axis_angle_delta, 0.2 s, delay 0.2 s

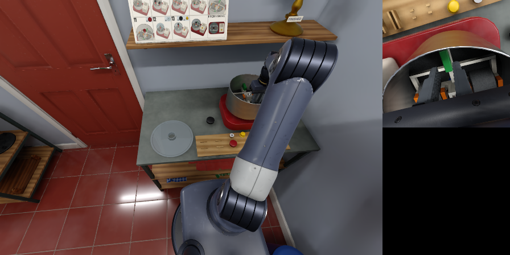R 538 -259 213, 2 -2 -100, 0 100 -2, 23. Base. Camera 13 145 773, 57 -6 -82, -11 -99 0

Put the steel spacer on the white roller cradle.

position: -1.8 1.8 5.7; rotation: 0.00 0.10 0.99 5.3; gripper: 3.8
